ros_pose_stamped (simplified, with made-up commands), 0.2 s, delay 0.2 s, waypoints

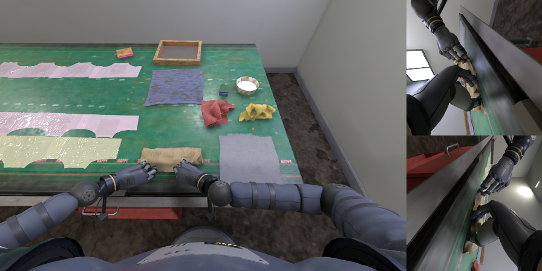R 399 61 872, 74 3 -67, 2 100 8, 32, tips 15 23 124, 24 70 126, 6 71 125, -10 40 66, -22 39 59. L 394 233 872, 75 -3 -67, 0 100 -5, 33, tips 15 -23 124, 24 -71 125, 6 -71 125, -10 -41 66, -22 -39 60. Base. Head 0 55. Camera 122 0 1501, 57 0 -82, 0 -100 0
right_pose: {position: {x: 0.3991, y: 0.0611, z: 0.8717}, orientation: {x: 0.026, y: 0.913, z: 0.030, w: 0.406}}
right_gripper: {position: 0.0323}
right_thumb: {thumb_x: 0.0151, thumb_y: 0.0233, thumb_z: 0.1242}
right_index: {index_x: 0.0236, index_y: 0.0705, index_z: 0.1256}
right_middle: {middle_x: 0.0062, middle_y: 0.0707, middle_z: 0.1252}
right_ring: {ring_x: -0.0099, ring_y: 0.0402, ring_z: 0.0659}
right_little: {little_x: -0.0216, little_y: 0.0395, little_z: 0.0593}
left_pose: {position: {x: 0.3945, y: 0.2326, z: 0.8718}, orientation: {x: -0.008, y: 0.913, z: -0.023, w: 0.408}}
left_gripper: {position: 0.0328}
left_thumb: {thumb_x: 0.0148, thumb_y: -0.0230, thumb_z: 0.1241}
left_index: {index_x: 0.0236, index_y: -0.0707, index_z: 0.1255}
left_middle: {middle_x: 0.0061, middle_y: -0.0708, middle_z: 0.1248}
left_ring: {ring_x: -0.0102, ring_y: -0.0405, ring_z: 0.0658}
left_little: {little_x: -0.0216, little_y: -0.0393, little_z: 0.0596}
base: {forward: 0.0000, left: 0.0000, turn_left: 0.000}
head: {pan: 0.001, tilt: 0.960}

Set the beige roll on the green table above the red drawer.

right_pose: {position: {x: 0.3974, y: 0.0590, z: 0.8725}, orientation: {x: 0.026, y: 0.910, z: 0.030, w: 0.412}}
right_gripper: {position: 0.0321}
right_thumb: {thumb_x: 0.0151, thumb_y: 0.0228, thumb_z: 0.1249}
right_index: {index_x: 0.0236, index_y: 0.0707, index_z: 0.1256}
right_middle: {middle_x: 0.0062, middle_y: 0.0708, middle_z: 0.1251}
right_ring: {ring_x: -0.0100, ring_y: 0.0404, ring_z: 0.0653}
right_little: {little_x: -0.0214, little_y: 0.0388, little_z: 0.0589}
left_pose: {position: {x: 0.3931, y: 0.2356, z: 0.8725}, orientation: {x: -0.008, y: 0.911, z: -0.022, w: 0.411}}
left_gripper: {position: 0.0329}
left_thumb: {thumb_x: 0.0147, thumb_y: -0.0231, thumb_z: 0.1241}
left_index: {index_x: 0.0236, index_y: -0.0708, index_z: 0.1255}
left_middle: {middle_x: 0.0061, middle_y: -0.0709, middle_z: 0.1248}
left_ring: {ring_x: -0.0103, ring_y: -0.0408, ring_z: 0.0652}
left_little: {little_x: -0.0214, little_y: -0.0393, little_z: 0.0596}
